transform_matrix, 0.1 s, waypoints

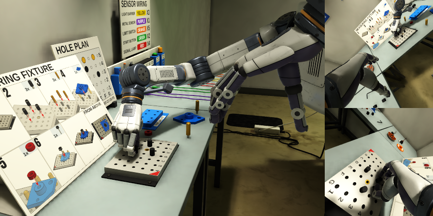R 595 -11 19, 0 3 -100, 21 98 3, 15, tips 17 26 106, 17 67 107, 7 45 70, -10 41 60, -22 40 55. L 397 338 252, 0 0 -100, -87 50 0, 96, tips 15 12 123, 21 -106 124, 4 -106 125, -13 -107 122, -28 -104 102. Base. Camera 574 743 415, -7 -94 -33, -100 8 -1
right matrix: -0.978 0.209 0.003 0.595 0.209 0.978 0.028 -0.011 0.003 0.028 -1.000 0.019; gripper: 0.015; thumb: 0.017 0.026 0.106; index: 0.017 0.067 0.107; middle: 0.007 0.045 0.070; ring: -0.010 0.041 0.060; little: -0.022 0.040 0.055
left matrix: -0.497 -0.868 0.002 0.397 -0.868 0.497 -0.003 0.338 0.002 -0.004 -1.000 0.252; gripper: 0.096; thumb: 0.015 0.012 0.123; index: 0.021 -0.106 0.124; middle: 0.004 -0.106 0.125; ring: -0.013 -0.107 0.122; little: -0.028 -0.104 0.102
base: 0.000 0.000 0.000

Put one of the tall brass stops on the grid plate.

right matrix: -0.978 0.208 0.003 0.595 0.208 0.978 0.029 -0.011 0.003 0.029 -1.000 0.023; gripper: 0.014; middle: 0.007 0.045 0.072; ring: -0.010 0.040 0.065; little: -0.021 0.040 0.057
left matrix: -0.489 -0.872 -0.005 0.398 -0.872 0.489 0.000 0.339 0.002 0.004 -1.000 0.253
